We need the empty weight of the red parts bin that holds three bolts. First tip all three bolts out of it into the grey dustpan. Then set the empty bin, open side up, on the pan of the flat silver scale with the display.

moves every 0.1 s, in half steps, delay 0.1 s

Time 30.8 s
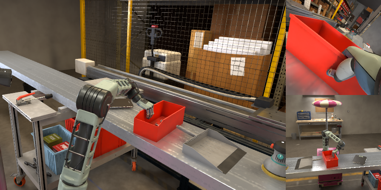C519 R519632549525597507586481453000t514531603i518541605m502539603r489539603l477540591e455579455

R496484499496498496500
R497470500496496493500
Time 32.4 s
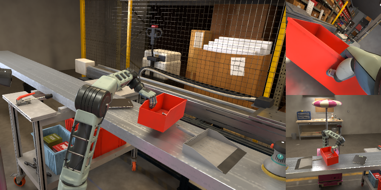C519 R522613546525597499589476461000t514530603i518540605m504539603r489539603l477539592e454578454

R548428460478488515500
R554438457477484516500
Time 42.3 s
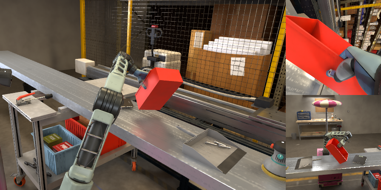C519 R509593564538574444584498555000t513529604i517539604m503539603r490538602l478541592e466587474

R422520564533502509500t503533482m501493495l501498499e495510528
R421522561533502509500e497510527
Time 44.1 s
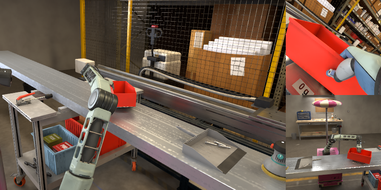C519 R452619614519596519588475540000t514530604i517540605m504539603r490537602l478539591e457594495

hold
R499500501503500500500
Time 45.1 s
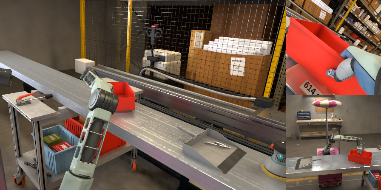C519 R451626617519595526589472537000t514530603i517540605m505539603r490537601l478539591e458595495

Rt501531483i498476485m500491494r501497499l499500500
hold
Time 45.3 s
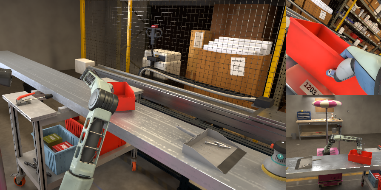C519 R451626616519595526589472537000t514530603i517540605m505539603r490537601l478539591e458595495

hold
R500504500t500517494i499487494m501495498r500499499
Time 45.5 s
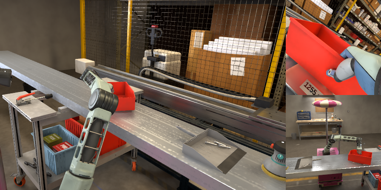C519 R451626617519595526589472537000t514530603i517540605m503539603r490537602l477539591e458595495

R500500500t500501500i500499500m501499500r500500499l501500500
Rt500499500i500501500m501501500r500501500l501501500
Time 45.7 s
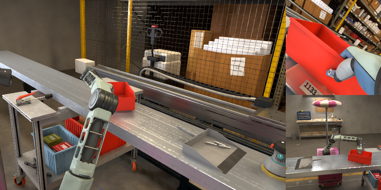C519 R451625617519595526589472538000t514529604i517540605m504539603r490537602l477539591e458595495

R499500499500500500500t500498500i500503500m500503500r500503500l500503500
Rt500498499i500504500m500504500r500504500l499504500
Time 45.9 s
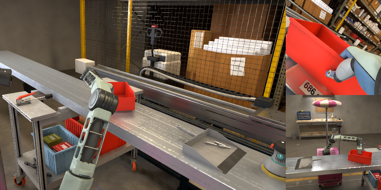C519 R451625617518595526589473537001t514527604i517541605m504540603r490538602l478539591e458595495

Rt500494500i500511500m500510501r500512501l499509500
Rt499492500i500516500m500512501r500513501l499513501
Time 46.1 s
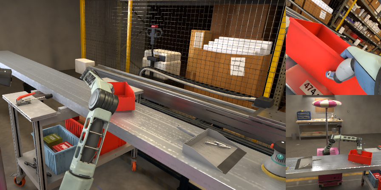C519 R451626617518595526589473537004t514526604i517542605m505542604r490541602l478542591e458595495

R500498497t499495500m499511501r500510500
Rt499500501i501507500m499507501r499508500l500507500
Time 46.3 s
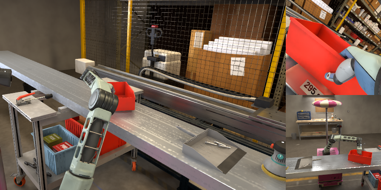C519 R451626617518595526589473538018t513521604i517552605m505550604r490550602l477550592e458595495

R500494497t499500501i501504500m499506501r499508500l500508500
R500484497t500492501i500510500m500513501r499515500l499512501
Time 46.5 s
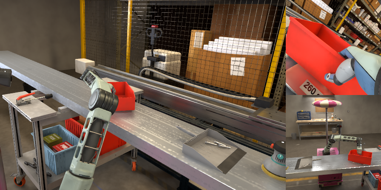C519 R451626617518595526589473538022t513521604i518557605m504555605r490554602l477554592e458595495

R500472497t500483500i500518500m500519500r500519500l500519500
R499452499t500476500i500524500m500524500r500525500l499520498e496502504
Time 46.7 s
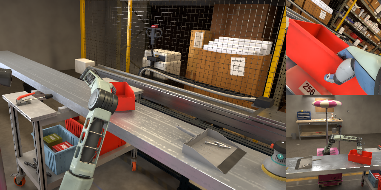C519 R452624617518595526589473538033t513517605i518562606m504562606r489563602l476563593e458595495

R501436499t500476498i500521499m500523500r501520500l500517495e493502507
R501430493m500516500r500514499l501511496e490498502
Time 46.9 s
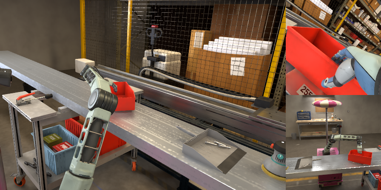C519 R452618617518595526589473538064t513501605i518578606m504577606r489578603l476577591e457595495

R498428482i500507498r500508499l501507496
R494430459i500504499l500506497
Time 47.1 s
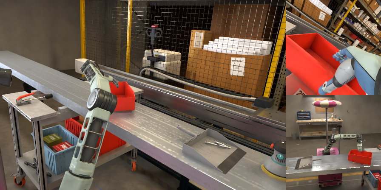C519 R452611616518595526589473538081t513491604i518586605m504588606r490586602l477582589e456595496

R492436438l499505497
R492438421
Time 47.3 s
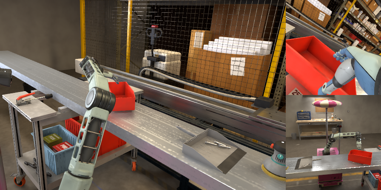C519 R451603611518595526589473537081t513490603i518589604m504589606r489589602l477585587e455592493

R493446422
R492458438e492474444
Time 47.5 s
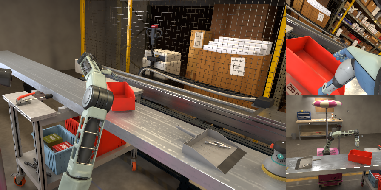C519 R451597602519595526589472537081t513490603i518590604m504589606r489590602l477585587e453588485

R496472458
R496486477
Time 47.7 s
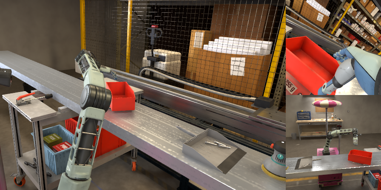C519 R450593596518595526589473537081t513490603i518589604m504589606r489590602l477585587e452585478

R497494492
R499498499
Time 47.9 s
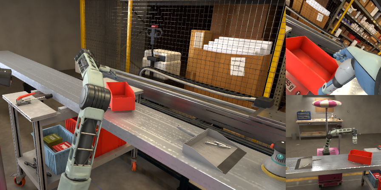C519 R449592594518595526589473537081t513490603i518589604m504589606r489590602l477585587e452583475

hold
hold
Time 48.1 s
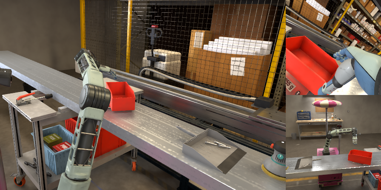C519 R449592594518595526589473537081t513490603i518589604m504589606r489590602l477585587e452583475

hold
hold
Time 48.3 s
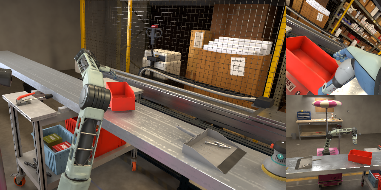C519 R449592594518595526589473537081t513490603i518589604m504589606r489590602l477586587e452583475

hold
hold
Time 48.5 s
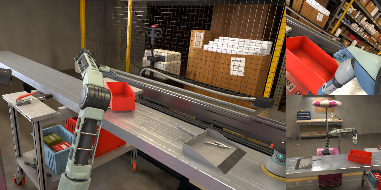C519 R449592594518595526589473537081t513490603i518589604m504589606r489590602l477586587e452583475

hold
hold
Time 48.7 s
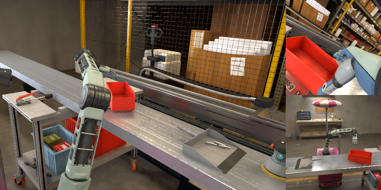C519 R449592595518595526589473537081t513490603i518589604m504589606r489590602l477586587e452583475

done
